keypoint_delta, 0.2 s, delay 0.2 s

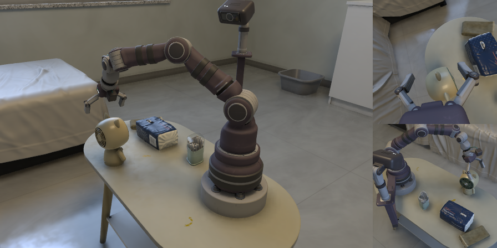R -241 349 852, -31 83 47, 84 0 55, 92. Camera 515, 0 42 91, 100 -1 0

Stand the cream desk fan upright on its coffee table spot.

R507480501530528436513528460
